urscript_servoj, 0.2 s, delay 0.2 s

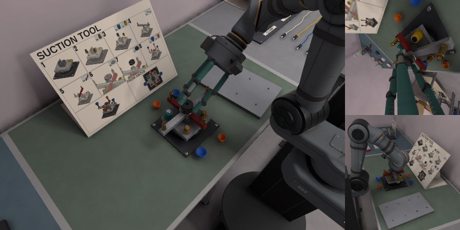R joints 89 18 1 134 32 78 -73, 217 -409 140, 74 -11 -66, -67 -7 -74, 56. Torso joints 675. Camera 550 -136 675, -41 -41 -82, -71 70 0
servoj([1.5460, 0.3135, 0.0233, 2.3467, 0.5554, 1.3660, -1.2704])
rq_move(144)
set_torso([0.675])

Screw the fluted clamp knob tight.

servoj([1.4587, 0.1824, -0.0597, 2.1955, 0.3039, 1.2569, -1.4214])
rq_move(142)
